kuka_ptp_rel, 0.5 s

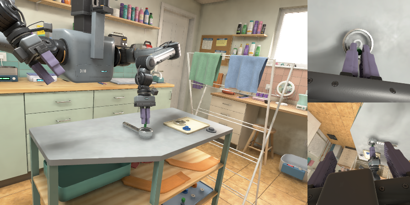R joints 43 99 -18 123 -67 32 -138, 410 -359 288, 38 51 -77, -91 8 -40, 94. L joints 105 23 -109 114 -64 -11 -26, 474 38 75, 31 -15 -94, -43 -90 0, 10. Torso joints 604. Base. Camera 1055 -629 380, -62 75 -23, 76 65 10

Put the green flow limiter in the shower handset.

L: PTP_REL {A1 -1.25, A2 -0.60, A3 -0.63, A4 -1.89, A5 0.96, A6 -0.69, A7 -1.43}
L: GRIP(0.0)
